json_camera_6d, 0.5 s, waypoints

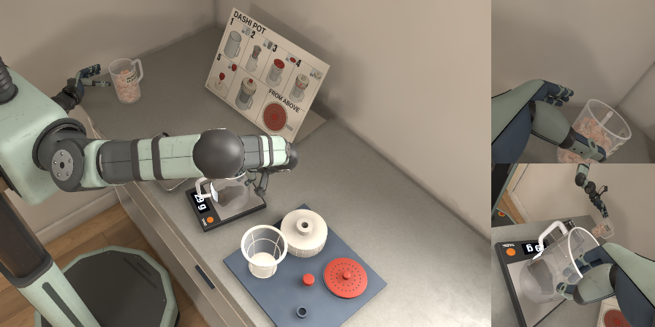R -7 43 1205, -6 58 81, -79 -53 32, 10, tips 13 27 104, 17 50 105, 4 49 105, -11 48 103. L -476 -294 1508, 84 -28 46, 52 67 -53, 81, tips 12 11 103, 18 -89 104, 3 -90 106, -11 -90 102. Base. Camera 1130, 0 -62 -78
{"right": {"position": [-0.007, 0.043, 1.205], "rotation": [-0.610, 0.621, -0.492, -0.790, -0.526, 0.316], "gripper": 0.010, "thumb": [0.013, 0.027, 0.104], "index": [0.017, 0.050, 0.105], "middle": [0.004, 0.049, 0.105], "ring": [-0.011, 0.048, 0.103]}, "left": {"position": [-0.476, -0.294, 1.508], "rotation": [0.157, -0.689, -0.707, 0.521, 0.666, -0.533], "gripper": 0.081, "thumb": [0.012, 0.011, 0.103], "index": [0.018, -0.089, 0.104], "middle": [0.003, -0.090, 0.106], "ring": [-0.011, -0.090, 0.102]}, "base": [0.000, 0.000, 0.000]}

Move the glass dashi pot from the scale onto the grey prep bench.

{"right": {"position": [-0.006, 0.044, 1.205], "rotation": [-0.611, 0.621, -0.492, -0.789, -0.526, 0.316], "gripper": 0.001, "thumb": [0.012, 0.032, 0.104], "index": [0.017, 0.048, 0.106], "middle": [0.004, 0.045, 0.105], "ring": [-0.011, 0.048, 0.102]}, "left": {"position": [-0.476, -0.294, 1.508], "rotation": [0.156, -0.690, -0.707, 0.521, 0.665, -0.534], "gripper": 0.081, "thumb": [0.013, 0.011, 0.104], "index": [0.018, -0.088, 0.105], "middle": [0.003, -0.090, 0.106], "ring": [-0.011, -0.090, 0.102]}, "base": [0.000, 0.000, 0.000]}
